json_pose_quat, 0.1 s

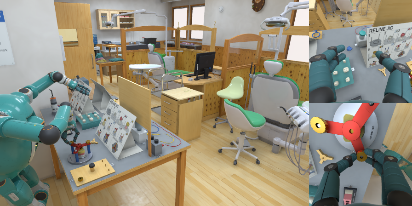R 366 -124 98, 2 -1 -100, -87 -49 -1, 17, tips 0 -16 145, 12 17 147, -12 18 146. L 484 215 314, 82 -5 -57, -3 -100 5, 73, tips 0 46 145, 12 -45 147, -12 -44 147. Base. Camera 549 -1422 801, 26 90 -35, 96 -28 -1
{"right": {"position": [0.366, -0.124, 0.098], "rotation": [0.002, -0.863, 0.506, -0.010], "gripper": 0.017, "thumb": [0.000, -0.016, 0.145], "index": [0.012, 0.017, 0.147], "middle": [-0.012, 0.018, 0.146]}, "left": {"position": [0.484, 0.215, 0.314], "rotation": [0.030, 0.886, -0.001, 0.463], "gripper": 0.073, "thumb": [0.000, 0.046, 0.145], "index": [0.012, -0.045, 0.147], "middle": [-0.012, -0.044, 0.147]}, "base": [0.000, 0.000, 0.000]}

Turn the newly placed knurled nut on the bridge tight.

{"right": {"position": [0.366, -0.124, 0.099], "rotation": [0.004, -0.730, 0.684, -0.010], "gripper": 0.001, "thumb": [0.000, 0.009, 0.132], "index": [0.012, -0.001, 0.139], "middle": [-0.012, -0.002, 0.138]}, "left": {"gripper": 0.074}}
